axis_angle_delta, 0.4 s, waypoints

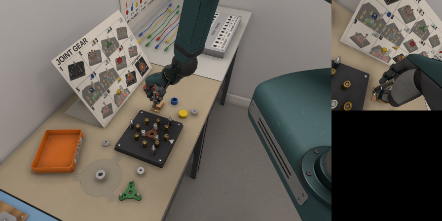R 494 335 101, -1 0 -100, 81 58 0, 11, tips 15 35 124, 24 61 125, 6 61 125. Base. Camera -177 401 733, 69 -11 -72, -15 -99 1

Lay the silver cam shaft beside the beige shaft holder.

position: 5.6 -1.7 -2.8; rotation: -0.06 -0.07 -1.00 4.2; gripper: 0.0; thumb: 0.0 1.2 -0.4; index: -0.1 -0.5 -0.2; middle: 0.0 -0.6 -0.2
base: 0.0 0.0 0.0
